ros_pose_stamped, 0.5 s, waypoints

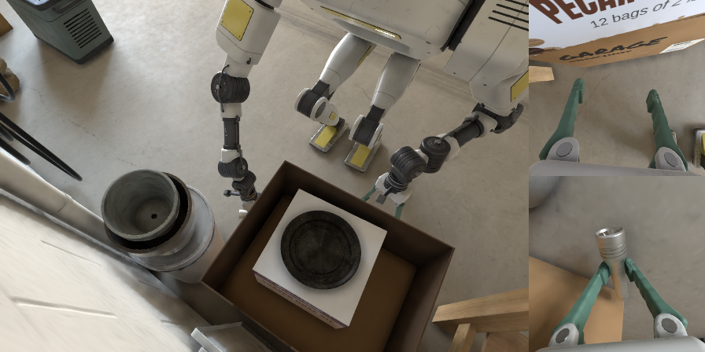R 596 -133 57, 7 17 -98, -82 -55 -15, 28. L 416 289 302, 30 5 -95, -30 -95 -14, 124. Camera 928 237 1311, -36 -32 -88, -59 81 -5
right_pose: {position: {x: 0.5961, y: -0.1331, z: 0.0566}, orientation: {x: -0.880, y: 0.466, z: 0.009, w: 0.092}}
right_gripper: {position: 0.0276}
left_pose: {position: {x: 0.4164, y: 0.2889, z: 0.3024}, orientation: {x: -0.975, y: 0.159, z: -0.147, w: 0.048}}
left_gripper: {position: 0.1240}

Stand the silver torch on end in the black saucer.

right_pose: {position: {x: 0.6049, y: -0.1503, z: 0.2386}, orientation: {x: -0.935, y: 0.273, z: -0.118, w: 0.195}}
right_gripper: {position: 0.0000}
left_pose: {position: {x: 0.4163, y: 0.2888, z: 0.3023}, orientation: {x: -0.975, y: 0.159, z: -0.147, w: 0.048}}
